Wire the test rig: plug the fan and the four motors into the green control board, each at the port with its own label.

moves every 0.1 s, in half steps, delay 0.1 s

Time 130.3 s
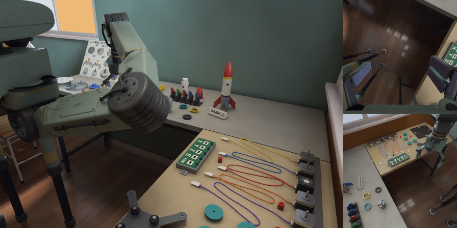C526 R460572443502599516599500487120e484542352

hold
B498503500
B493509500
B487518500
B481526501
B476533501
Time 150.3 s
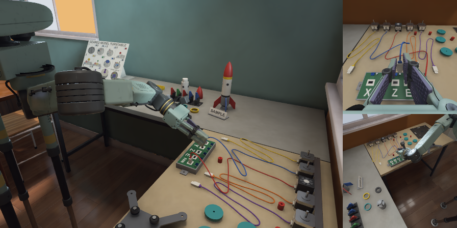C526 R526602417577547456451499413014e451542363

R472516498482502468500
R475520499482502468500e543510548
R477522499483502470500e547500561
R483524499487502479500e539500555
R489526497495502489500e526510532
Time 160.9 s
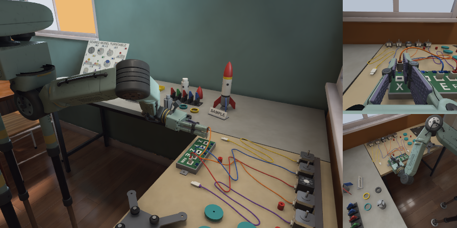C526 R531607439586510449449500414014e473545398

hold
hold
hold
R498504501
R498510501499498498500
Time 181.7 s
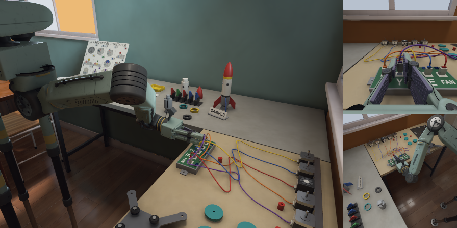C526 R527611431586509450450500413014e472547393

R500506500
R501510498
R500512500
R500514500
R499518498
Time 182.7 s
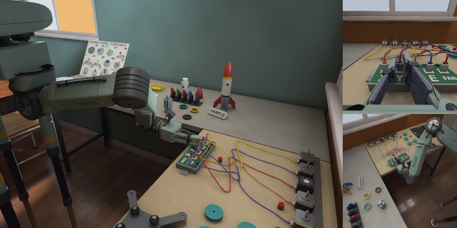C526 R527614431587505451451500413014e474550394

R502506499
R502498499
R500496500
R500496500
hold
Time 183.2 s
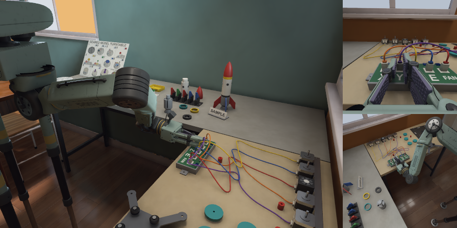C526 R527614431587508451451499413014e473549393

hold
R500498500500500500510
hold
R491494505504502505500
R480488510508502512500
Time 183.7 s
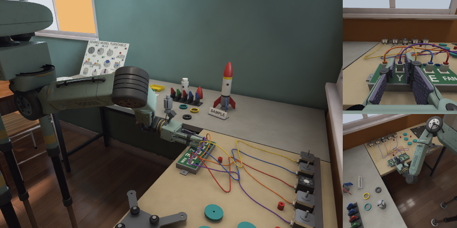C526 R527614431587509451451499413024e473549393

R472478512512500519500
R472474512514500527540
R472470510518500532540e468456462
R471468509520500532540
R471462507520500532540
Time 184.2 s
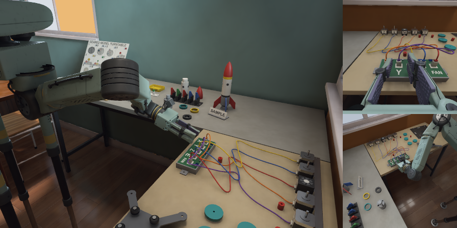C526 R520607434582534453450499413038e468542386

R473462506518502532540
R472456504518502532540
R471456502517500530540
R475462501513500523540
R484474501509500516532
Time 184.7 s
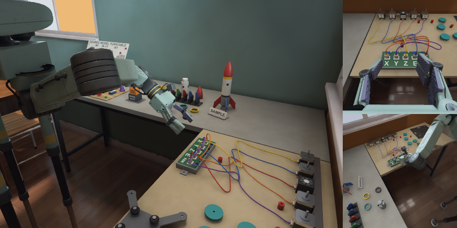C526 R512597435568562461450500413082e457534375

R492486502505500509500
hold
hold
hold
hold
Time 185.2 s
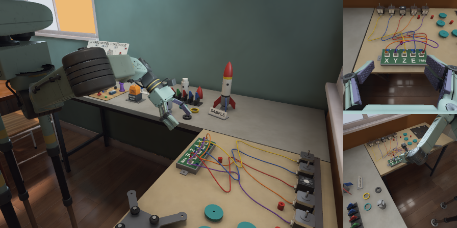C526 R510594435564567463450500413110e455533372

hold
hold
hold
hold
hold
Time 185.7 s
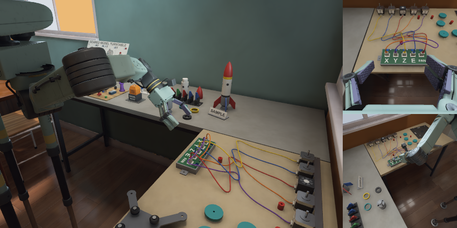C526 R510594435564567462450500413110e455533372

hold
hold
hold
hold
hold
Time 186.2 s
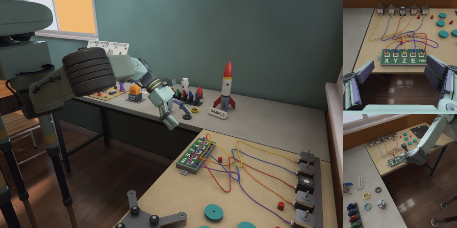C526 R510594435564567462450500413110e455533372

done
